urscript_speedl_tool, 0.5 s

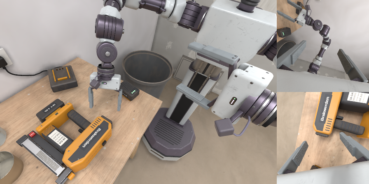R -75 512 358, 0 91 -40, -100 3 6, 104. L 144 206 264, -66 14 74, -8 -99 12, 104. Camera 1526, 10 75 66, 99 -13 0

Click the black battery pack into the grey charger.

speedl(in_tool([-0.146, -0.056, -0.042, 0.31, 0.09, -0.63]), a=5) # right
rq_move(0) # right
speedl(in_tool([0.000, 0.000, 0.000, 0.00, 0.00, 0.00]), a=5) # left
rq_move(1) # left
